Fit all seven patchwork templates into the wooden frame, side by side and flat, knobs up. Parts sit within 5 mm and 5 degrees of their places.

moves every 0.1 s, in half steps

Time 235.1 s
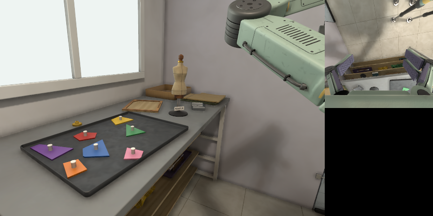C516 R634509398500600500437500422120e553480374

R500500500500500500460
R489504498500500500460
R470508491500500500460
R444516483500500500460
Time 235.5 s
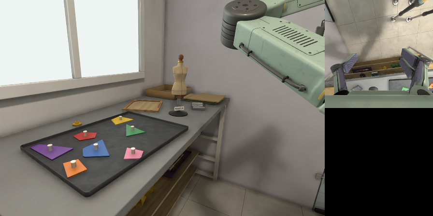C516 R631510398500600500437500422107e550481373

R422522478500500500460
R406526474500500500460
R400528472500500500460e411528446
R397530469499500501460e407512423
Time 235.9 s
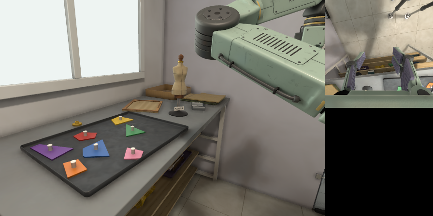C516 R612515392500600501437501422071e532487364

R399528470499500501462e415506415
R397528469e421504403
R397530469e428512402
R396530471e436508393
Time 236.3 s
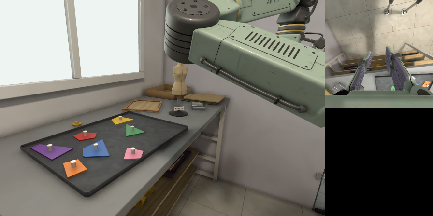C516 R587522385500600501437501422033e514489343

R397528472e446512394
R400528472e456510392
R397530469e463516391
R399528470e474510390
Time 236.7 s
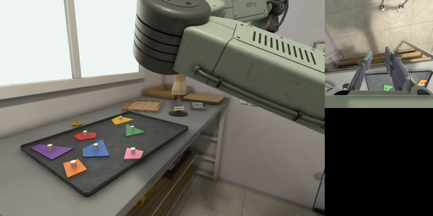C516 R564529378500600501437501422033e504492319

R399528470e483512393
R400528472e491506396
R406526474e497506407
R422522478499500501500e506492423
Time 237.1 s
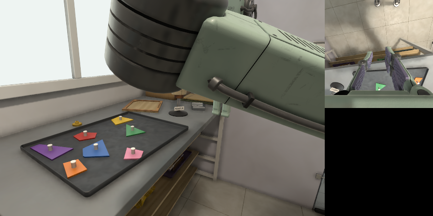C516 R543535372501600500437501422033e501494297

R442516483e507492446
R469508490e503498473
R489504498e501500490
hold
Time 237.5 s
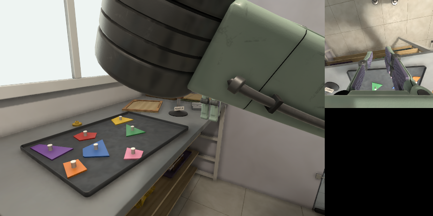C516 R537537370500600500437500422033e502494289

hold
hold
B500499501
B502497502
B503494504
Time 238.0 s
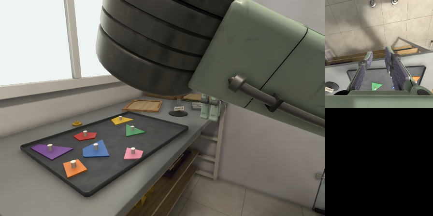C516 R537536371500600500437500422033e502494289

R500500500 B505490507
B507487509
B508484511
B509482513
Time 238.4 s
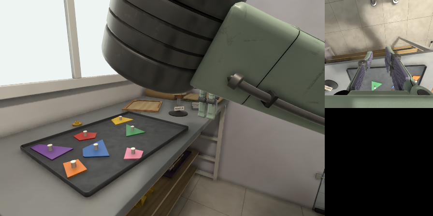C516 R536536373500600500439500421033e503494292

B511478516
B513475518
B514473519
B516471521
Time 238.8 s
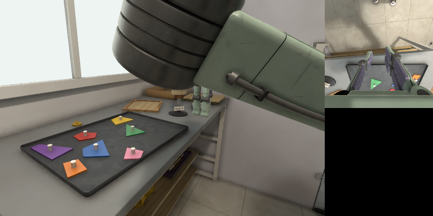C516 R533536380500600500443500418033e504494297

B517468523
B518466524
B518465525
B520463527
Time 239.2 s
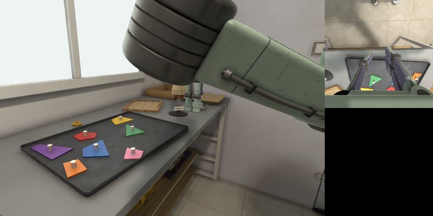C516 R528536389500600500449500414033e505494303

B521461528
B522459529
B522458529
B523457530
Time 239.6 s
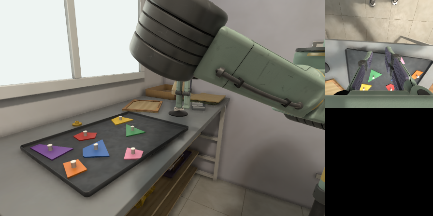C516 R521536398500600500456500410033e506494312

B523456532
B524456532
B524455532
B524455532
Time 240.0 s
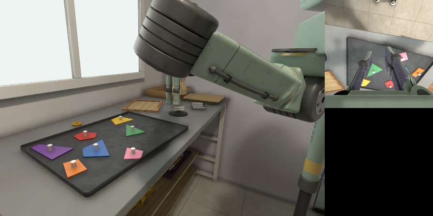C516 R512536409500600500466500406033e506494321

B524456532
B524457531
B524456532
B523457531
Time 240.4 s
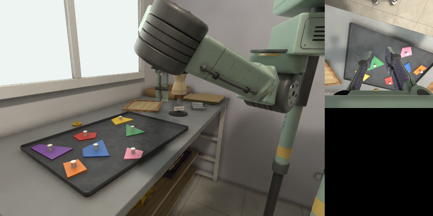C516 R502537419500600500475500403033e504494330

B522457531
B521460528
B520462527
B520463527
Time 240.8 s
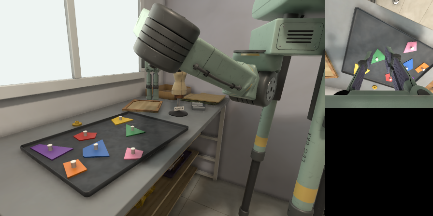C516 R493536427500600500484500401033e503494339

B519464526
B518466524
B517469522
B515471521
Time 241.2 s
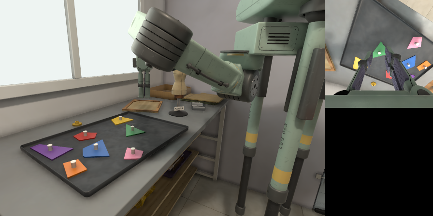C516 R484536433500600500491500400033e501494346

B514473519
B512476517
B511478515
B510482513
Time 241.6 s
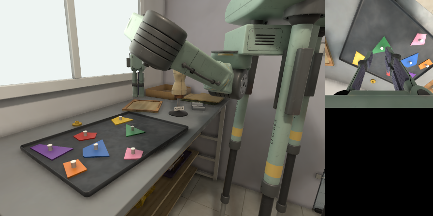C516 R478537437500600500497500400033e499494351

B508485511
B506488509
B505490507
B503493505
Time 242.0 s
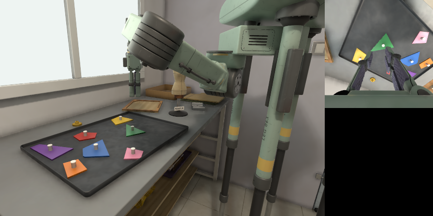C516 R475536438500600500499500400033e498494353

B502497502
hold
hold
hold
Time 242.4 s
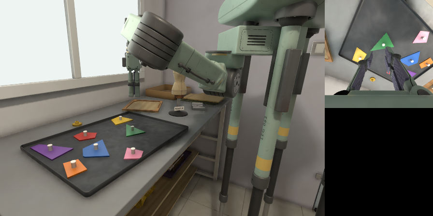C516 R474536438500600500500500400033e498494353

hold
R492506485
R482512469
R470520450
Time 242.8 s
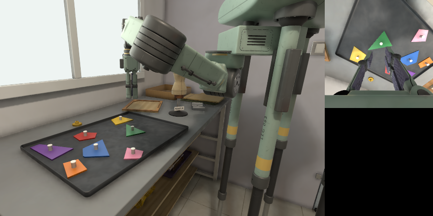C516 R471538434500600500500500400033e499496351

R463526435e541512462
R458530422e554498460
R457530418e548510463
R454532418e539526468
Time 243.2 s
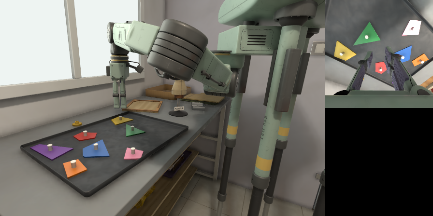C516 R462545417500600500500500400033e509498343

R452534417
R454532418
R455532419
R458532425e521524484
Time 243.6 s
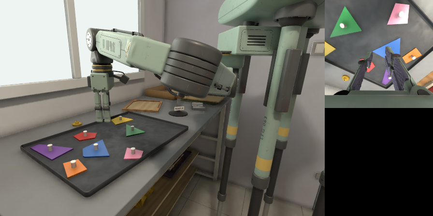C516 R452552399500600500500500400033e515506338

R461532433e517516488
R472528454
R482522472499498501500
R493512487
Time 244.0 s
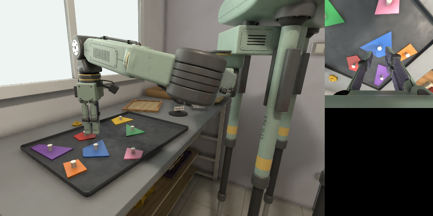C516 R447558390500600500501500400033e517510336

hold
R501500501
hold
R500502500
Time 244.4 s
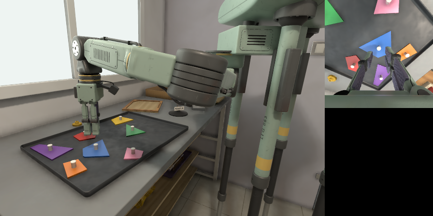C516 R447558390500600500501500400033e518510335

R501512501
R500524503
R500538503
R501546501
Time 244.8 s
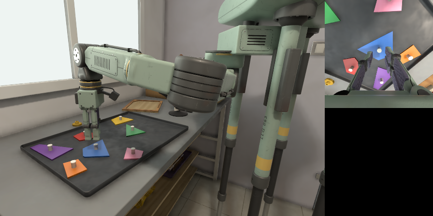C516 R447564390500600500501500400033e517513335

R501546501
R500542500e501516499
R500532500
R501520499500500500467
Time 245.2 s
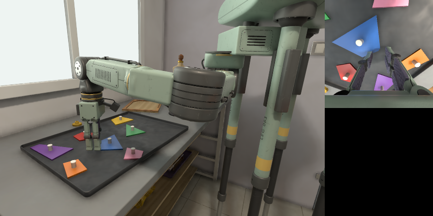C516 R447572390500600500501500400033e518517335

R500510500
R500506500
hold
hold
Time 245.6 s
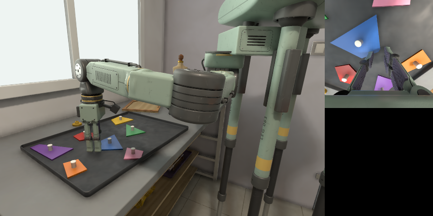C516 R447573390500600500501500400027e518518335

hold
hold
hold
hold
